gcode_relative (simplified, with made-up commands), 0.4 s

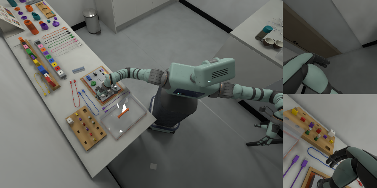R 234 -601 116, -2 2 -100, 57 -82 -2, 39, tips 12 14 105, 20 65 106, 5 66 105. L 351 370 306, 0 0 -100, -100 0 0, 81, tips 13 10 103, 18 -89 104, 3 -90 105. Base. Camera 591 -296 1019, -44 -3 -90, -18 98 6

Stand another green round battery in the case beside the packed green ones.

T1 G91 G1 X114.6 Y-19.2 Z-7.7 A-0.2 B0.0 C-19.9 S39.9
